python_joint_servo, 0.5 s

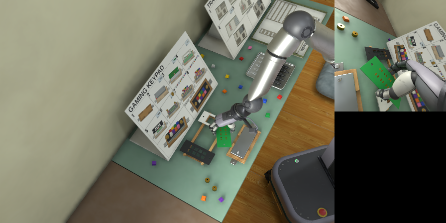R joints 139 7 14 114 67 26 -57, 522 -121 66, 0 0 -100, 97 -25 0, 51, tips 13 7 105, 20 71 105, 6 71 106, -8 35 50. Torso joints 746. Base. Camera 776 497 1312, -5 -53 -85, -96 25 -10
arm.servo_j([2.431, 0.125, 0.246, 1.984, 1.176, 0.458, -1.002])
arm.gripper.move(0.051)
arm.move_thumb(0.013, 0.007, 0.105)
arm.move_index(0.020, 0.071, 0.105)
arm.move_middle(0.006, 0.071, 0.106)
arm.move_ring(-0.008, 0.035, 0.050)
torso.move(0.746)
base.move(0.000, 0.000, 0.000)

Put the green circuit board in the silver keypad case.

arm.servo_j([2.444, 0.004, 0.344, 2.019, 1.531, 0.705, -0.811])
arm.gripper.move(0.036)
arm.move_thumb(0.013, 0.013, 0.105)
arm.move_index(0.020, 0.069, 0.106)
arm.move_middle(0.006, 0.068, 0.105)
